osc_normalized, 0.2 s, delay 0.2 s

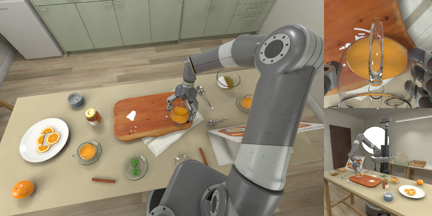R 423 290 69, -34 -6 -94, 17 -99 0, 111, tips 0 -70 176, 30 55 178, 0 64 178, -30 59 178. Base. Head 28 60. Camera 0 188 827, 45 24 -86, 47 -88 0

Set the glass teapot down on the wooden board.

[-0.003, -0.001, -0.004, 0.000, 0.000, 0.000, -0.45, 0.000, -0.192, 0.005, 0.000, 0.096, 0.006, 0.000, 0.099, 0.002, 0.000, 0.102, 0.006, 0.000, 0.000, 0.000, 0.000, 0.000]
